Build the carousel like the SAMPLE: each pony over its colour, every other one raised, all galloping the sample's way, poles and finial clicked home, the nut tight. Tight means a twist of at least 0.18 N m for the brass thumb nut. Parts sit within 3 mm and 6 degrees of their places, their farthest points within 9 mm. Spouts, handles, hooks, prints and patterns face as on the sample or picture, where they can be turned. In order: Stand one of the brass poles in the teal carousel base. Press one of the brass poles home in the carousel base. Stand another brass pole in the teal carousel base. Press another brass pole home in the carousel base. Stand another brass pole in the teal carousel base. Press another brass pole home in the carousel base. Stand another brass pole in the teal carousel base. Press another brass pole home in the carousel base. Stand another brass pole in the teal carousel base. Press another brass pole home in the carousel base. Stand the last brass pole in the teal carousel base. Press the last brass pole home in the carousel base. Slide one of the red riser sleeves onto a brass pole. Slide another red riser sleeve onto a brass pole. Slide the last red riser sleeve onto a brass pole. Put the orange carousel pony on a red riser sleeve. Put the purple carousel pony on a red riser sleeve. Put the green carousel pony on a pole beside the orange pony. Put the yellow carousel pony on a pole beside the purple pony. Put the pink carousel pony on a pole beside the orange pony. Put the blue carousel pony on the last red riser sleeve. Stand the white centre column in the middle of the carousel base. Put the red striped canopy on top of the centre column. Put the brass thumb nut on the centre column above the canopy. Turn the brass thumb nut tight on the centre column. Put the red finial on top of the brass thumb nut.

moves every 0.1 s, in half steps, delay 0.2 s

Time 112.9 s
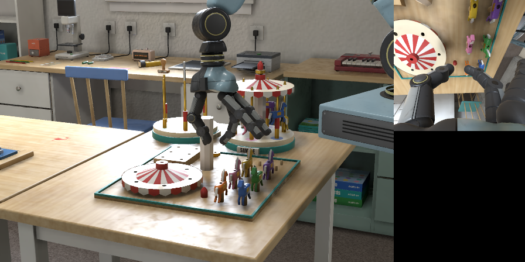C515 R513600630503599488592493461023t500476676i530624657m500521678r470624657e580441668

R512522459
R506512482
R502504494
hold
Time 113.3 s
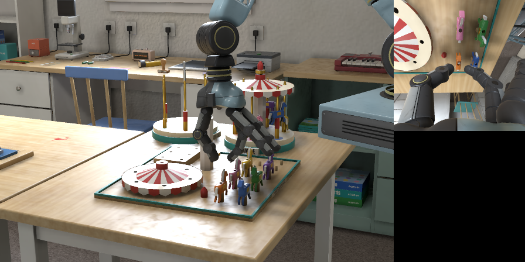C515 R517606618504599488592492463023t500476676i530624657m500521678r470624657e572443662

hold
hold
R500500500
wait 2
R501512498500498500500
R501528496
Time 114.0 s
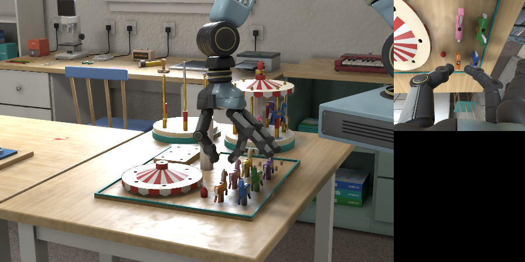C515 R517606617504599487592492463023t500476676i530624657m500521678r470624657e572443662

R500544497
R501548498t500502500m500499500
R502540501t500506500m500495500
R503528500
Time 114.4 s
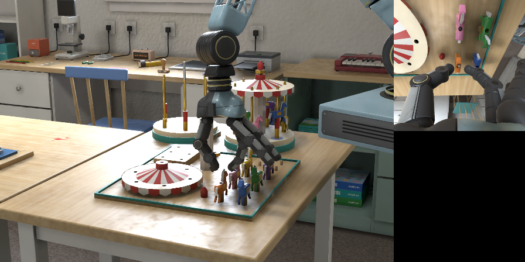C515 R517612617504599487593492464022t500476676i530624657m500521678r470624657e567446662

Rt500506500m500495500
R500504500t500506500m500495500
R500500500t500506500m500495500
Rt500506500m500495500
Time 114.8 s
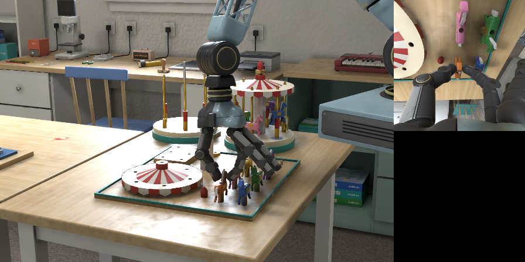C515 R517617617504599487593492464011t500482676i530624657m500516678r470624657e562450662

R500496500t500504498i500499501m500494497r500499501
R500482500t500507496i500493506m500487494r500493506
R500464500t500510494m500481491
R500442503i500492506m500483492r500492506
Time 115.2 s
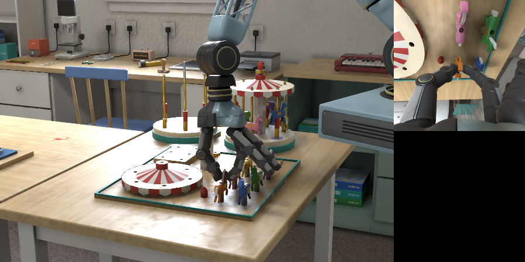C515 R517617617504599487593492464007t500485676i530624658m500515678r470624658e562449661

R499426509500502500500t500511496i500492506m500483493r500492506e564460500
R494418532500512500500t500511496i500492506m500483493r500492506
R489416559500522500500i500492505r500492505
R483424584500530500500i500492505r500492505
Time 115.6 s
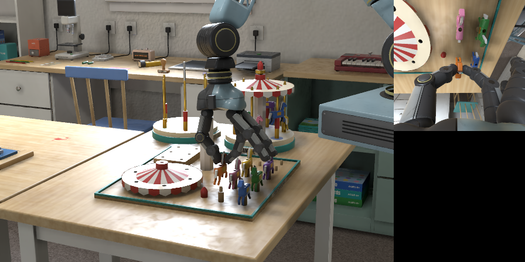C515 R517604618503599488592492463006t500485675i530614665m500514677r470614665e571444662

R481434597498534499500i500492505r500492505
R480446606498538499500i500492505r500492505
R478452612500538500500i500492504r500492504
R479456613500538500500
